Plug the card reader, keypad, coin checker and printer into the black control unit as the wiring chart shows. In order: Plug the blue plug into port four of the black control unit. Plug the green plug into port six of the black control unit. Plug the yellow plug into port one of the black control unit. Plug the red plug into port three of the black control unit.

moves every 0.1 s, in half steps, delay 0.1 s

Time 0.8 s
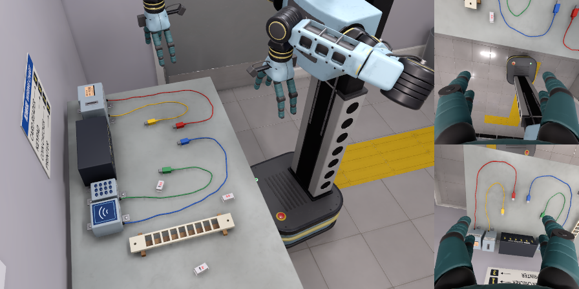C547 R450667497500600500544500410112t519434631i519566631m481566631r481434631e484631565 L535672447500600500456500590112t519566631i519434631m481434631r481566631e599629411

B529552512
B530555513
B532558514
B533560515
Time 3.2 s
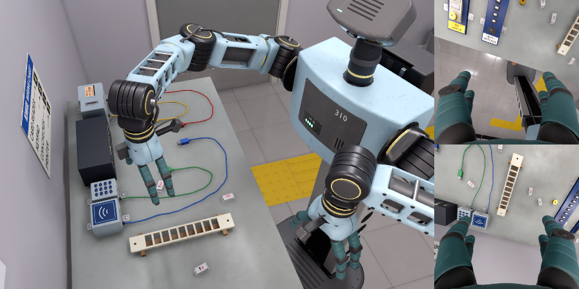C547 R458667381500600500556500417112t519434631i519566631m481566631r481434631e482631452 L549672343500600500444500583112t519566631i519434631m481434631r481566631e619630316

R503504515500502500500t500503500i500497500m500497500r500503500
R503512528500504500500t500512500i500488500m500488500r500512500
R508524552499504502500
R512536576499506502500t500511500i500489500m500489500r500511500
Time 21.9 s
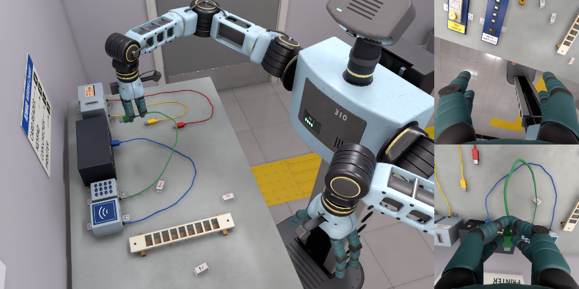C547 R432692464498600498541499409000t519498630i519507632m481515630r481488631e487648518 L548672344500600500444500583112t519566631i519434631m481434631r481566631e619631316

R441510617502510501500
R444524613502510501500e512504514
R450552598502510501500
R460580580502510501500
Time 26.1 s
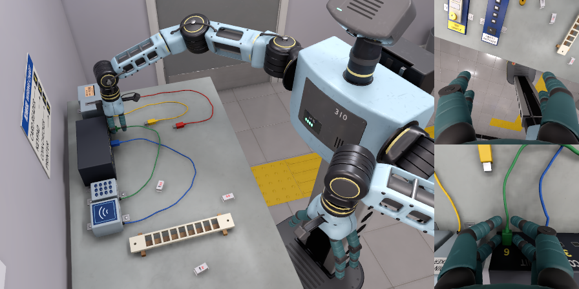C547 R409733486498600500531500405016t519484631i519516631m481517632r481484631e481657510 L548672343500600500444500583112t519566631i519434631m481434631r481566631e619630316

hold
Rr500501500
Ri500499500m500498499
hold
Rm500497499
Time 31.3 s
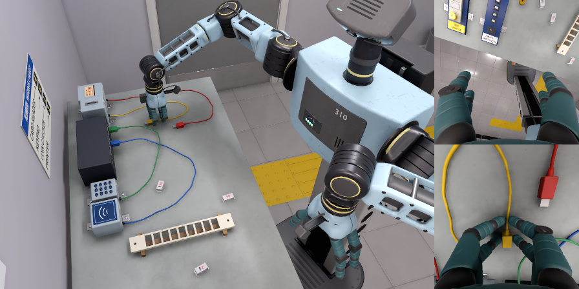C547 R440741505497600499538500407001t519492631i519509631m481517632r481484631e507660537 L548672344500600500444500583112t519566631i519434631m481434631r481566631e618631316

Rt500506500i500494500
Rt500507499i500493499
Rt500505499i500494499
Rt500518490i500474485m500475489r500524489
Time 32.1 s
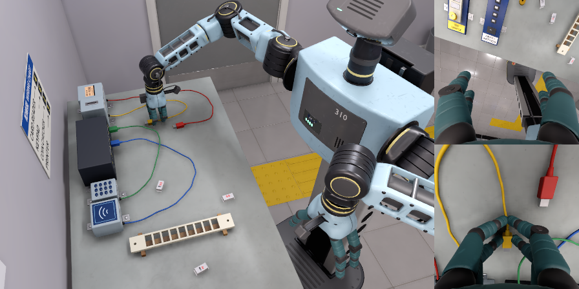C547 R440741505497600499538500407000t519497631i519506632m481514631r481488630e507660537 L548672344500600500444500583112t519566631i519434631m481434631r481566631e618631316

Rt500537468i500452446
Ri500452445
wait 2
R503488500
R501472498
R503446490
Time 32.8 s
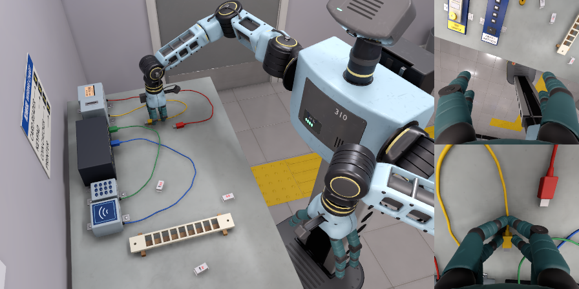C547 R440740505497600499538500407000t519497631i519506632m481514631r481488630e508660537 L548672344500600500444500583112t519566631i519434631m481434631r481566631e618631316

R503430474
R501438440500502500500
R502460407501504498500
R500482383501504498500
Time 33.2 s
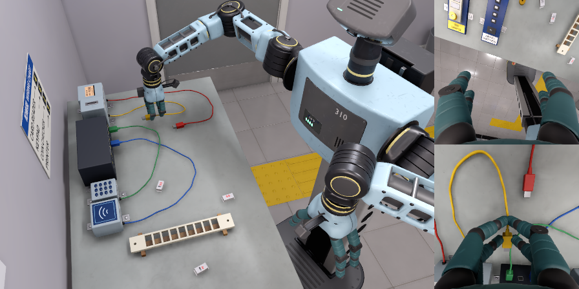C547 R440730496496600499537500407000t519497631i519506632m481514631r481488630e506659536 L549672344500600500444500583112t519566631i519434631m481434631r481566631e618631316

R501494373501504498500
R499500372498504499500
R500502370498504499500
R502502372498504499500e429478429 Le500500500
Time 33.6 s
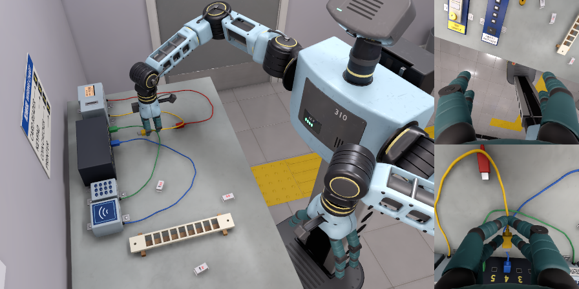C547 R440729474497600500535501406000t519497631i519506632m481514631r481488630e494657527 L548672344500600500444500583112t519566631i519434631m481434631r481566631e618631316

R499502375498504499500
R484504388499504502500
R469508404499504502500
R456512433
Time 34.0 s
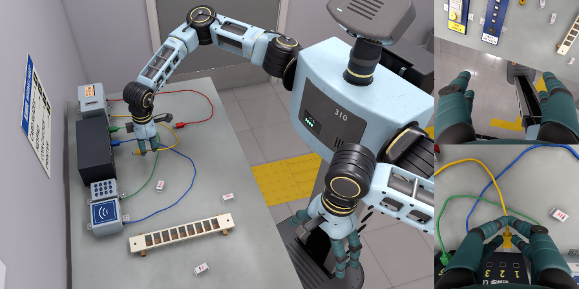C547 R437731454498600500532501405000t519498630i519506632m481514631r481488630e483653513 L548672344500600500444500583112t519566631i519434631m481434631r481566631e619631316

R452514457
R459512478
R469508491
hold
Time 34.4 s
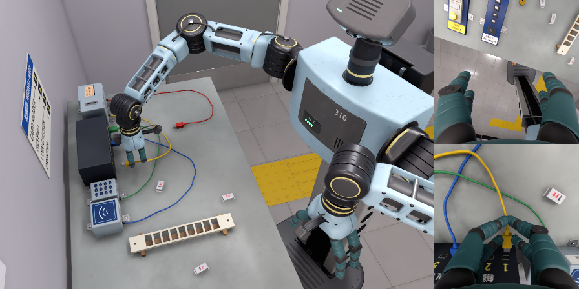C547 R430733448498600500532500405000t519498630i519506632m481514631r481488630e478654504 L548672344500600500444500583112t519566631i519434631m481434631r481566631e619631316

R494500501
hold
hold
R494500498501502498500
R487500497501502496500
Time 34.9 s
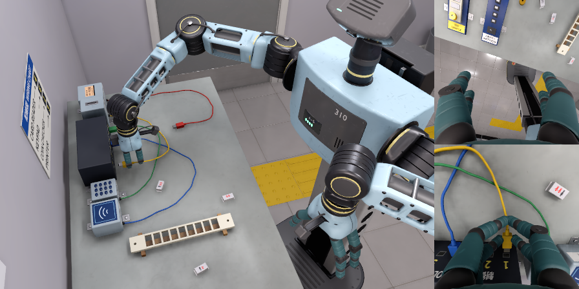C547 R429733448498600499532500405000t519498630i519506632m481514631r481488630e478654503 L548672344500600500444500583112t519566631i519434631m481434631r481566631e619631316

R482500494501502496500
R482498494
R484498495
R485498496
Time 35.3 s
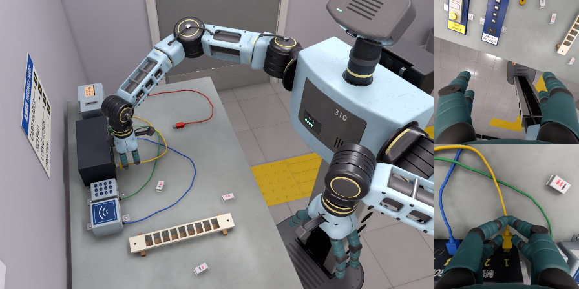C547 R425733447500600500531500405000t519498630i519506632m481514631r481488630e476654499 L548672344500600500444500583112t519566631i519434631m481434631r481566631e619631316

R485498496
R484498495
R479498494
R477500494
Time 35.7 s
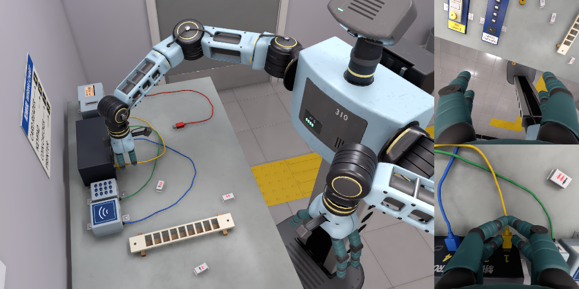C547 R423733446500600500531500405000t519498630i519506632m481514631r481488630e475655496 L549672344500600500444500583112t519566631i519434631m481434631r481566631e619631316

R475500493
R473500492
R475502493
hold
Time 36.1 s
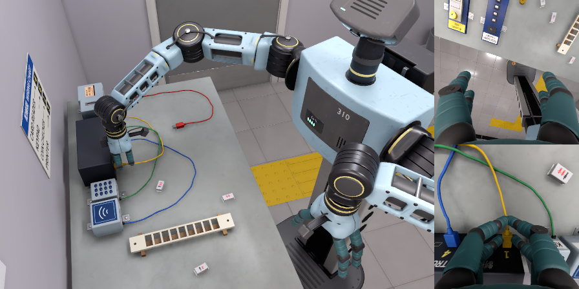C547 R422733446501600501531500405000t519498630i519506632m481514631r481488630e475656494 L549672344500600500444500583112t519566631i519434631m481434631r481566631e618630316

R481500495
hold
hold
R491500498
R498500499t500535469i500452446m500451453r500547454
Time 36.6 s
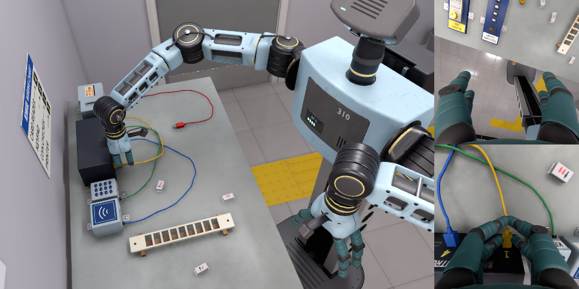C547 R422733446501600501531500405000t519498630i519506632m481514631r481488630e475656494 L550672344500600500444500583112t519566631i519434631m481434631r481566631e618630316

R500500500t500526480i500459463m500458468r500541469
Rt500505495i500484489m500479490r500519491
Rt499489500i500506498m500499499r500499500
Rt499488501i500511500m500501500r500497501
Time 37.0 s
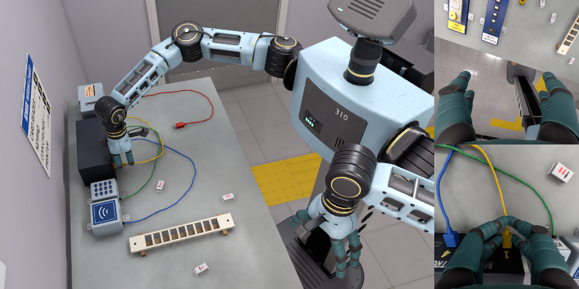C547 R422733446500600500531500405000t519495630i519506631m481515631r481486631e475655496 L548672344500600500444500583112t519566631i519434631m481434631r481566631e618630316

Ri500512500m500501500
Rt500495501i500508501
Ri500502500
hold
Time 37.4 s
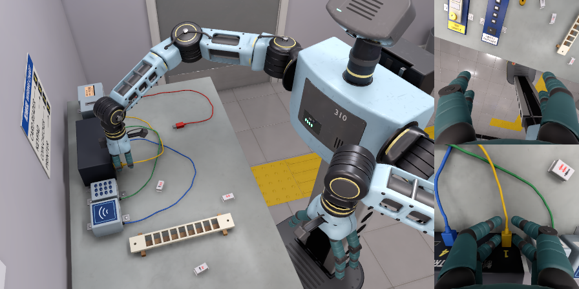C547 R421733445500600500531500405015t518485631i519516631m481516631r481483632e475655496 L548672343500600500444500583112t519566631i519434631m481434631r481566631e619631316

hold
Rm500499500
hold
Rm500498500
hold
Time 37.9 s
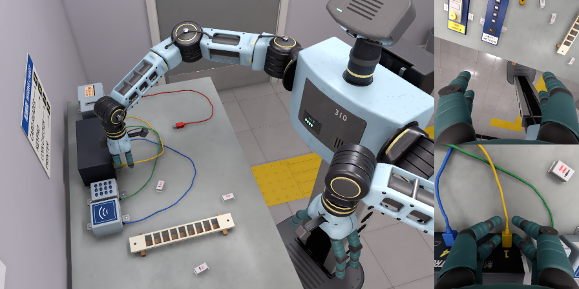C547 R421733446500600500531500405015t518484631i519516631m481516632r481484632e475655496 L548672344500600500444500583112t519566631i519434631m481434631r481566631e619631316

hold
R502486501
R505472504t500495500i500505500m500504499r500495499
R515452517m500505499e509478525
R530440536r500496500e520470552
R553454562t500498500
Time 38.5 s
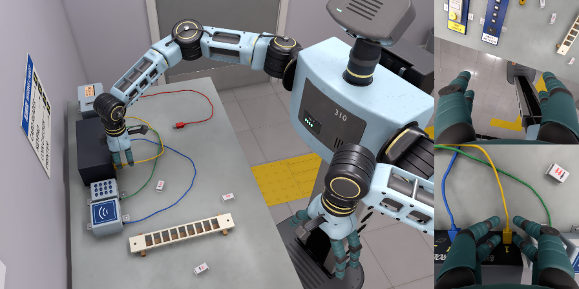C547 R423728447499600500531500405023t518480631i519519631m481520631r481480631e477652501 L548672343500600500444500583112t519566631i519434631m481434631r481566631e619631316

R573476585500498500500
R584494600500498500500
R588502605499496502500
R589504603
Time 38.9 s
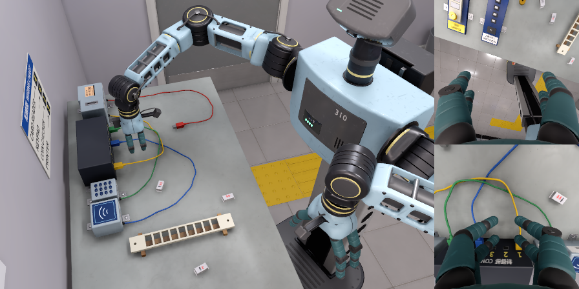C547 R434724462498600500532500405025t518479631i519521631m481521631r481479631e488653520 L548672344500600500444500583112t519566631i519434631m481434631r481566631e619631316

R589504603500496500500
R589506603500496500500
R589510603
R586520601502498501500e623540564
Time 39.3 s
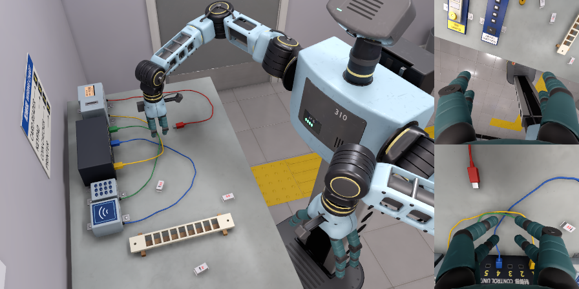C547 R449725479497600499534500406025t518479631i519521631m481521631r481479631e506660536 L548672344500600500444500583112t519566631i519434631m481434631r481566631e619631316

R581528594502498501500e621536550
R571530581500498503500e610526535
R559528567500496500500e591518523
R543520549500496500500
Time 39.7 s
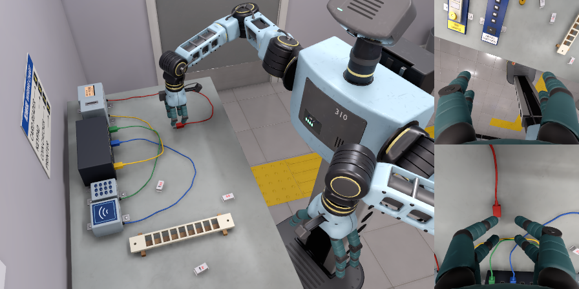C547 R462729495495600498535500406025t518479631i519521631m481521631r481479631e526665544 L548672344500600500444500583112t519566631i519434631m481434631r481566631e618631316

R528514532
R515506517502498501500
R508502506
hold
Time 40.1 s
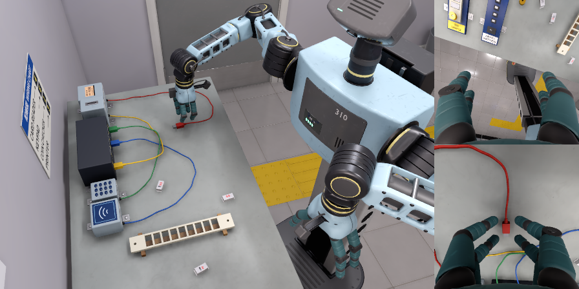C547 R467732500495600498537500407025t518479631i519521631m481521631r481479631e532666544 L548672344500600500444500583112t519566631i519434631m481434631r481566631e618631316

R503500500500500500500
hold
R502498501
R502504501
R502516501500502500500
R503532500
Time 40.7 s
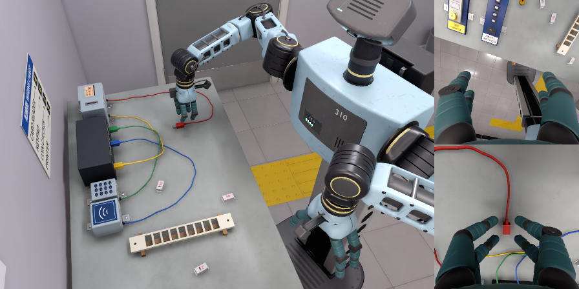C547 R467732501495600498537500407025t518479631i519521631m481521631r481479631e532666544 L548672344500600500444500583112t519566631i519434631m481434631r481566631e618631316

R503544500
R503542500499502502500
R502534501
R502520501
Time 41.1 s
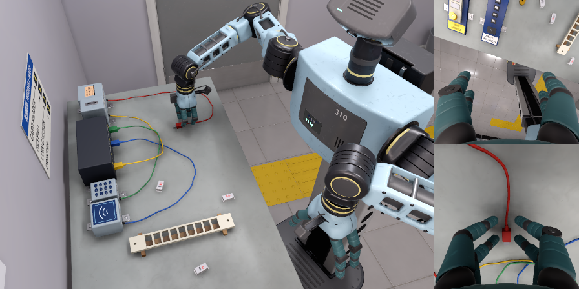C547 R467739501495600498536500407025t518479631i519521631m481521631r481479631e530665544 L548672344500600500444500583112t519566631i519434631m481434631r481566631e618631316

hold
R503502500
Re501506498
Rt500505500i500496501m500496501r500506500
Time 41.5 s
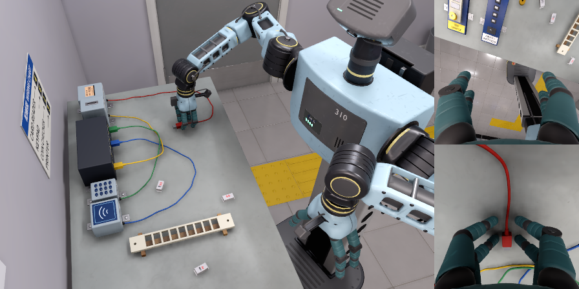C547 R467741501495600498536500407025t518479631i519521631m481521631r481479631e530665544 L548672344500600500444500583112t519566631i519434631m481434631r481566631e618631316

hold
Rt500505500i500496500m500496500r500506500
Rt500505500i500494500m500494500r500506500
Rt500505500i500494500m500494500r500506500
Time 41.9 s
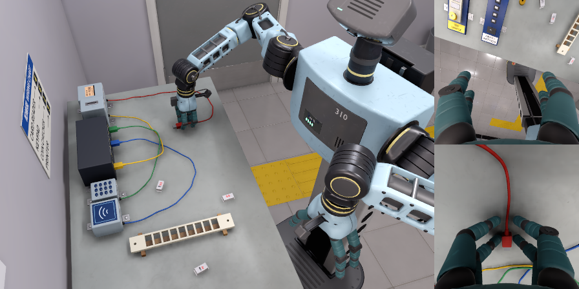C547 R467741500495600498535500407017t518484631i519517631m481518631r481484631e530666544 L548672344500600500444500583112t519566631i519434631m481434631r481566631e618630316

Rt500505500i500495500m500499500r500501500
Rt500505500i500494500
Rt500505500i500494500m500500499
Rt500505500i500494500r500501499
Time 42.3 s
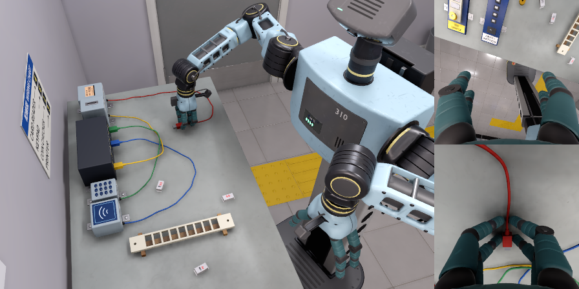C547 R467741500495600498535500407004t518490631i519510631m481517632r481485632e530666544 L548672344500600500444500583112t519566631i519434631m481434631r481566631e618630316

Rt500505500i500494500
Rt500506499i500494499
Rt500507499i500493499
Rt500510495i500486493m500487495r500513495
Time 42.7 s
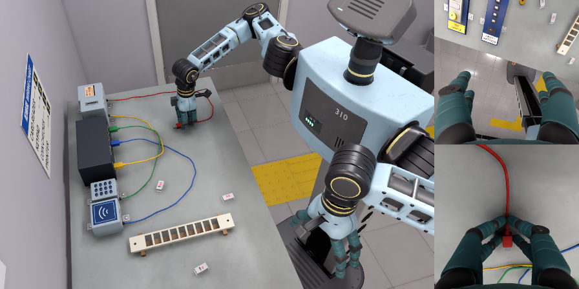C547 R467741500495600498535500407000t518493632i519508633m481518631r481485631e530666544 L548672344500600500444500583112t519566631i519434631m481434631r481566631e618630316

Rt500525484i500465475m500465480r500535479
Rt500536471i500452452m500451460r500548459
Rt500538467i500450444m500450453r500549452
Rt500536469i500451445m500450453
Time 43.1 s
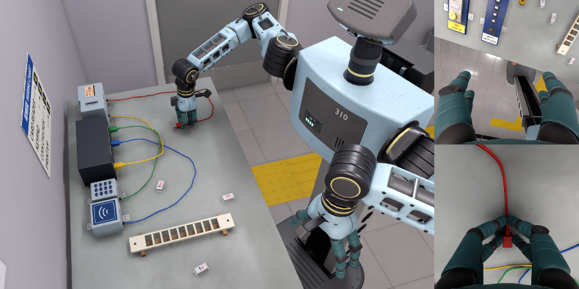C547 R467741500495600498535500407000t518496630i519506632m481515631r481488631e530666544 L548672344500600500444500583112t519566631i519434631m481434631r481566631e618630316

Ri500452446
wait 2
R503486500
R501470498
R492444491500502500500
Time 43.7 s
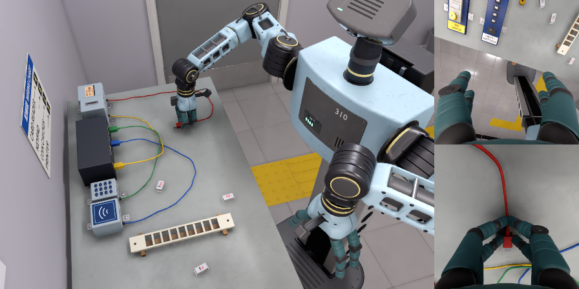C547 R467739500495600498535500407000t518497630i519506631m481515631r481488631e530665544 L548672344500600500444500583112t519566631i519434631m481434631r481566631e618630316

R480428477e477502494
R453440450501504498500e430492485
R429464426500504497500e387482469
R414486409501506496500e363468453
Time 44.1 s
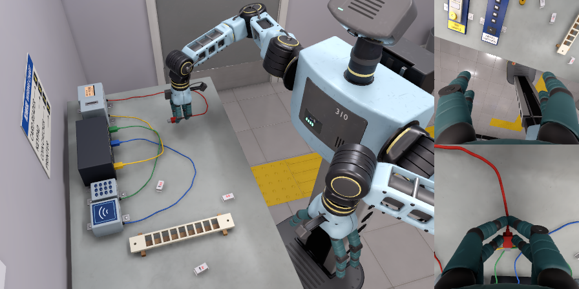C547 R460730493496600499534500406000t518497630i519506632m481515631r481488631e520664542 L549672344500600500444500583112t519566631i519434631m481434631r481566631e618631316

R408496404e363464438
R407500401501506498500e369458424
R408502404500506500500e380458413
R408504413500506500500e395462407
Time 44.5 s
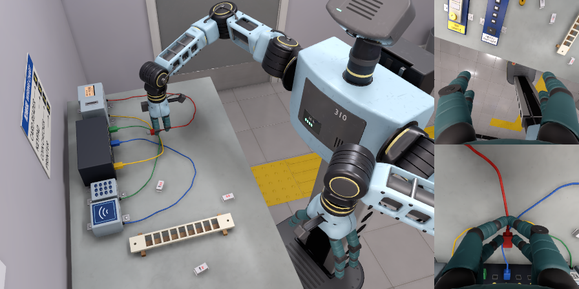C547 R443730477498600500530500405000t518497630i519506632m481515631r481488631e497657530 L548672344500600500444500583112t519566631i519434631m481434631r481566631e618631316

R410510427e412468405
R418512446
R429514464
R448512479
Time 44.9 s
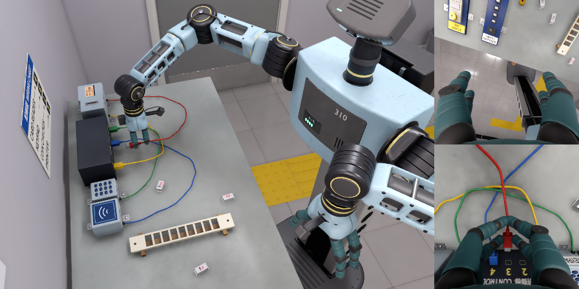C547 R428732466499600500529500404000t518497630i519506632m481515631r481488631e484653514 L548672343500600500444500583112t519566631i519434631m481434631r481566631e619631316

R465508490
Rt500535470
hold
R500500500499502502500
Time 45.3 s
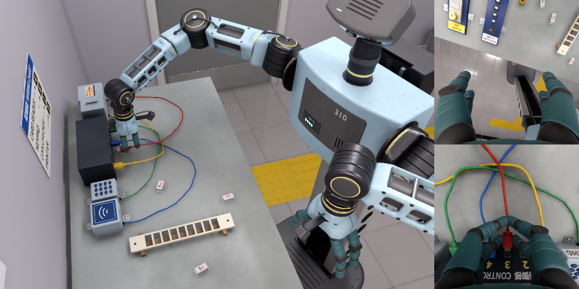C547 R424733464498600500529500404000t518497630i519506632m481515631r481488631e481653510 L548672344500600500444500583112t519566631i519434631m481434631r481566631e619631316

hold
hold
hold
R496498499
R491498498501498498500
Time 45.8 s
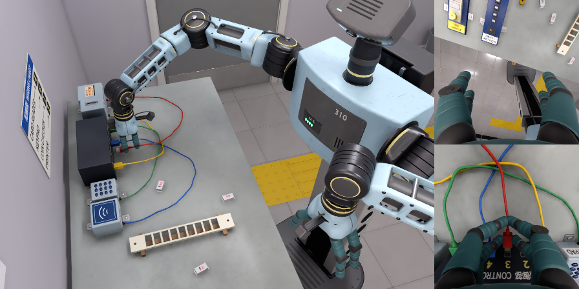C547 R423733464498600499528500404000t518497630i519506632m481515631r481488631e481653510 L548672344500600500444500583112t519566631i519434631m481434631r481566631e619631316

R487498494
R485498496
R484498495
R485496496
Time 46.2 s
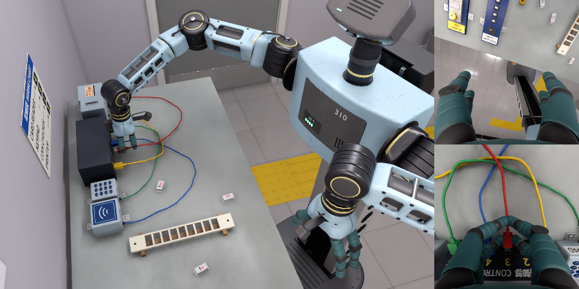C547 R421733463499600500529500404000t518497630i519506632m481515631r481488631e479653507 L548672344500600500444500583112t519566631i519434631m481434631r481566631e619631316

R485496496
R484498495
R479500494
R477500494
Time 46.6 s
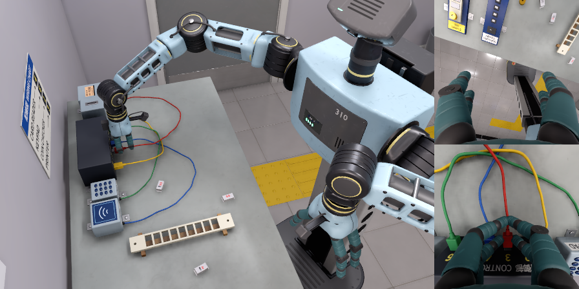C547 R419733463499600500529500404000t518497630i519506632m481515631r481488631e478654504 L549672344500600500444500583112t519566631i519434631m481434631r481566631e619631316

R477500494
R473500492
hold
R475502493
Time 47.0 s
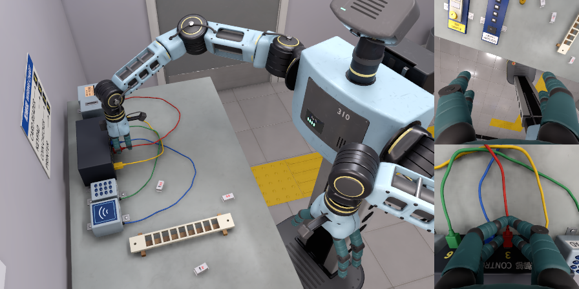C547 R418732463500600500529500404000t518497630i519506632m481515631r481488631e477654502 L550672344500600500444500583112t519566631i519434631m481434631r481566631e618630316

hold
hold
R472502493
R469502491
hold
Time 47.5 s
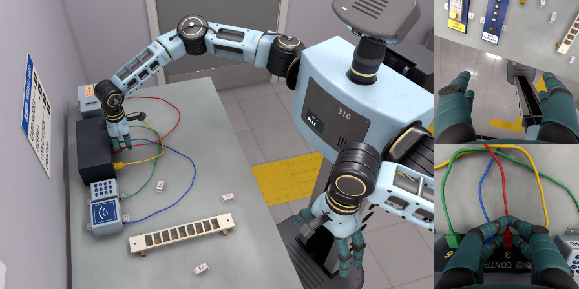C547 R418732463500600500529500404000t518497630i519506632m481515631r481488631e477654501 L550672344500600500444500583112t519566631i519434631m481434631r481566631e618630316

R469502491
hold
hold
R469504491
R469506491
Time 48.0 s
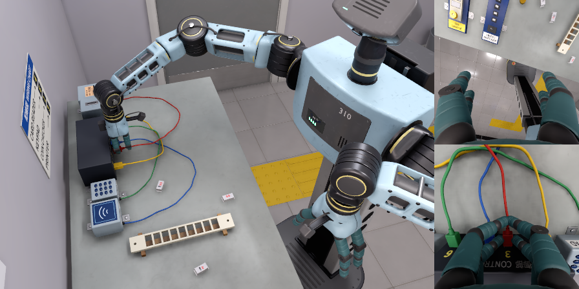C547 R417732463500600500529500404000t518497630i519506632m481515631r481488631e477654500 L550672344500600500444500583112t519566631i519434631m481434631r481566631e618630316

hold
hold
R477502494
hold
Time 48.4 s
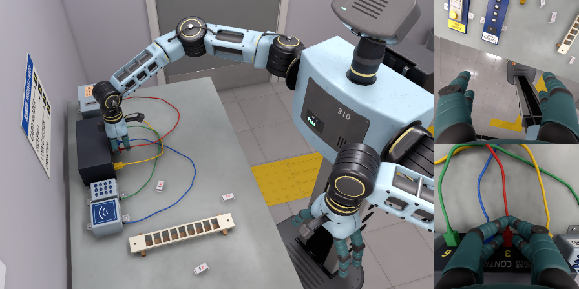C547 R416733462500600500529500404000t518497630i519506632m481515631r481488631e476655500 L550672344500600500444500583112t519566631i519434631m481434631r481566631e618630316

hold
hold
R487502497
R497502500t500534471i500452447m500451454r500548453
R498502499t500525481i500459464m500457468r500541468
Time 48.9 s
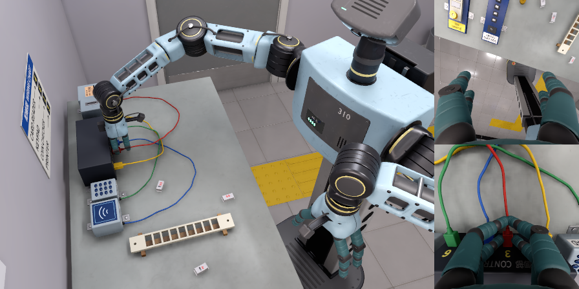C547 R417733462499600500529500404000t518497630i519506632m481515631r481488631e477654502 L549672344500600500444500583112t519566631i519434631m481434631r481566631e618630316

R498502499t500505495i500484489m500478490r500519490
Rt500489501i500506499m500498500r500499500
Rt500487502i500510500m500500501r500496501
Rt500490502i500512501
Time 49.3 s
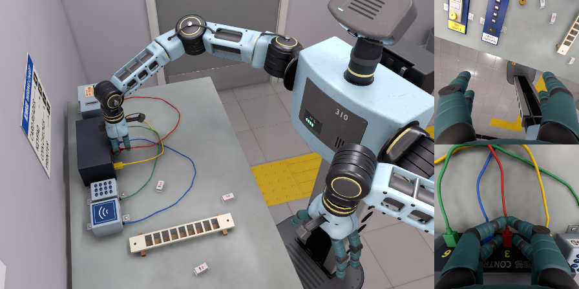C547 R417733462499600500529500404004t518489630i519509630m481516631r481486631e477654503 L549672343500600500444500583112t519566631i519434631m481434631r481566631e618630316

Ri500508501
Rt500499500i500503500r500498500
Rm500499499
Ri500499500r500497500
Rr500497501
hold
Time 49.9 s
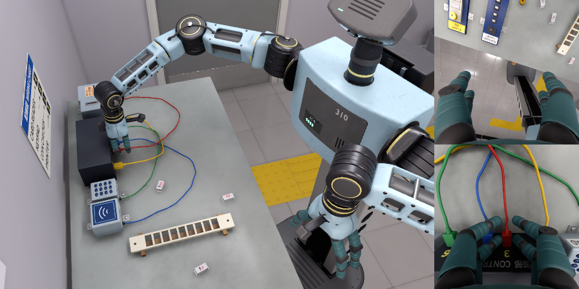C547 R417733462499600500529500404015t518484631i519516631m481516631r481485630e477654503 L549672343500600500444500583112t519566631i519434631m481434631r481566631e618631316

Rr500497501
Rm500498499
Rr500496501
R498496503r500496502
R498486503
R501466506t500488500i500512500m500512500r500482501
R505440507t500479500i500521500m500524499r500470499
R520416510t500481500r500468498
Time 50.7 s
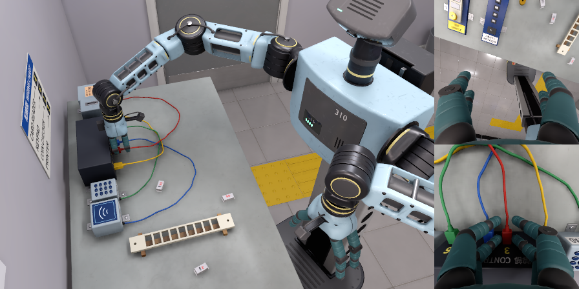C547 R416730462499600500529500404026t518478631i519521631m481521631r481478632e478652504 L548672343500600500444500583112t519566631i519434631m481434631r481566631e619631316

R536402518m500513500r500484499
R553400526m500504501r500500499
R562406531m500500501r500507501
R559420531m500499500
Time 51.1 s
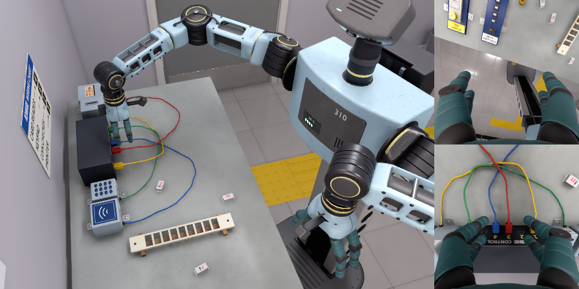C547 R422714465498600499529500404056t518463631i519536631m481538631r481458631e484649515 L548672344500600500444500583112t519566631i519434631m481434631r481566631e619631316

R552434528i500501500r500504500
R540452521
R530466514
R519480508
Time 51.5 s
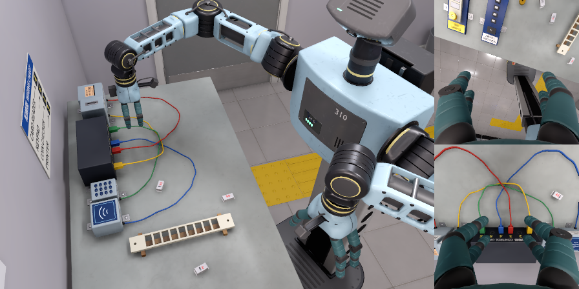C547 R430703470498600499529500404057t518463631i519537631m481537631r481463631e489650522 L548672344500600500444500583112t519566631i519434631m481434631r481566631e619631316

hold
hold
hold
R502498501
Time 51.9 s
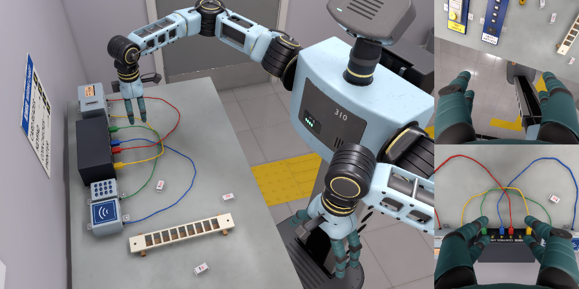C547 R432701471499600500529500404057t518463631i519537631m481537631r481463631e490650522 L548672344500600500444500583112t519566631i519434631m481434631r481566631e619631316

hold
hold
R503498500
hold
